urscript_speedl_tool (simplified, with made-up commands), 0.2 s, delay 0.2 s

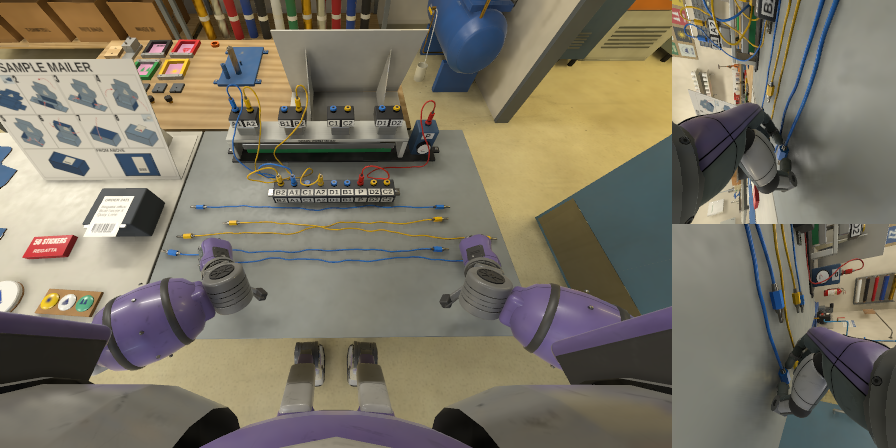R 378 558 184, 71 71 5, -10 3 100, 14, tips 17 27 106, 17 66 107, 6 44 74, -10 40 66. L -326 558 168, -70 71 -9, 9 -3 -100, 14, tips 17 -27 106, 17 -67 107, 6 -44 74, -10 -40 66. Base. Head 0 63. Camera 559, 0 89 45, 100 0 0

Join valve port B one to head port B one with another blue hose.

right: speedl(in_tool([0.000, 0.000, 0.000, 0.00, 0.00, 0.00]), a=5)
right: rq_move(236)
right: set_thumb([0.003, 0.023, 0.001])
right: set_index([0.007, -0.028, -0.009])
right: set_middle([0.000, 0.000, 0.000])
right: set_ring([0.000, 0.000, 0.000])
left: speedl(in_tool([0.000, 0.000, 0.000, 0.00, 0.00, 0.00]), a=5)
left: rq_move(236)
left: set_thumb([0.000, -0.018, 0.000])
left: set_index([0.002, 0.017, -0.002])
left: set_middle([0.000, 0.000, 0.000])
left: set_ring([0.000, 0.000, 0.000])
set_base([0.000, 0.000, 0.00])
set_head([0.00, 0.00])
